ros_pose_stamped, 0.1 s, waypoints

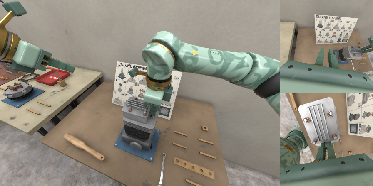R 424 -50 268, 2 0 -100, 94 -35 2, 8. L 492 236 405, 59 -40 -70, -57 -82 0, 15. Base. Head 0 41. Camera 181 0 568, 75 0 -66, 0 -100 0
right_pose: {position: {x: 0.4244, y: -0.0496, z: 0.2678}, orientation: {x: 0.820, y: 0.572, z: 0.008, w: 0.005}}
right_gripper: {position: 0.0082}
left_pose: {position: {x: 0.4920, y: 0.2360, z: 0.4048}, orientation: {x: 0.882, y: -0.273, z: 0.367, w: 0.114}}
left_gripper: {position: 0.0152}
base: {forward: 0.0000, left: 0.0000, turn_left: 0.000}
head: {pan: 0.001, tilt: 0.722}

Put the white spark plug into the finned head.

right_pose: {position: {x: 0.4227, y: -0.0495, z: 0.2659}, orientation: {x: 0.820, y: 0.572, z: 0.008, w: 0.005}}
right_gripper: {position: 0.0000}
left_pose: {position: {x: 0.4924, y: 0.2365, z: 0.4045}, orientation: {x: 0.883, y: -0.274, z: 0.363, w: 0.115}}
head: {pan: -0.004, tilt: 0.722}
